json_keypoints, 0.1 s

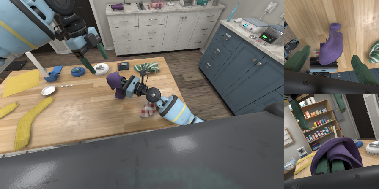R 502 69 1026, 49 86 16, 87 -46 -19, 5. L 530 109 1101, -12 -22 -97, 87 -48 1, 90. Base. Head -10 55. Camera 141 -12 1380, 57 -10 -82, -17 -99 0
{"right": {"points": [443.3, -34.3, 1006.4, 490.7, 74.5, 1027.9, 512.8, 62.9, 1023.1]}, "left": {"points": [544.1, 136.1, 1217.4, 578.0, 82.6, 1101.7, 482.1, 135.7, 1101.0]}, "base": [0.0, 0.0, 0.000], "head": [-0.172, 0.958]}

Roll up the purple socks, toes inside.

{"right": {"points": [443.2, -34.3, 1006.5, 488.9, 75.5, 1028.2, 514.5, 62.1, 1022.7]}, "left": {"points": [544.1, 136.4, 1217.4, 577.9, 82.9, 1101.7, 482.1, 135.9, 1100.9]}, "base": [0.0, -0.1, 0.000]}
